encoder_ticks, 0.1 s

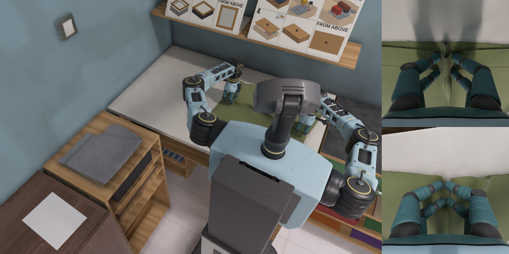R joints 78 6 -92 54 83 -81 -129, 559 -31 13, 0 0 -100, -100 4 0, 1, tips 19 -12 128, 19 5 126, -19 7 126, -19 -7 126. L joints 73 45 -81 60 -99 81 12, 576 366 16, 1 0 -100, 100 -4 1, 18, tips 19 19 130, 19 -16 130, -19 -18 130, -19 18 130. Torso joints 655. Base. Camera -476 -71 1072, 55 36 -75, 54 -84 -2
2941,2121,1000,2668,2987,1131,579,1,19,-12,128,19,5,126,-19,7,126,-19,-7,126,2878,2565,1132,2729,922,2970,2180,18,19,19,130,19,-16,130,-19,-18,130,-19,18,130,655,0,0,2048

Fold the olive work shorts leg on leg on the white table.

2937,2117,1000,2657,2988,1134,573,6,19,-12,129,19,10,130,-19,11,129,-19,-11,129,2876,2559,1131,2717,924,2968,2173,33,19,23,132,19,-26,132,-19,-24,131,-19,24,132,655,0,0,2048
